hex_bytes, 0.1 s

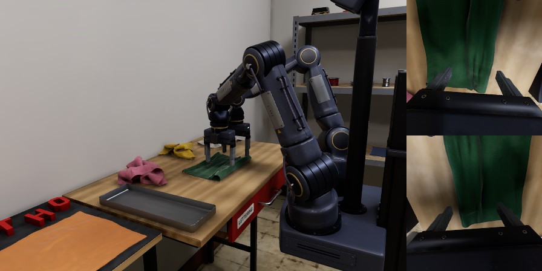R 124 367 1213, 0 100 0, -85 0 53, 94. L 52 368 1097, -1 100 0, 85 0 -53, 93. Base. Camera 1219, -1 24 97, 100 3 0

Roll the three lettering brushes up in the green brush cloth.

8127D981A800800800256817823822800800800261800800800
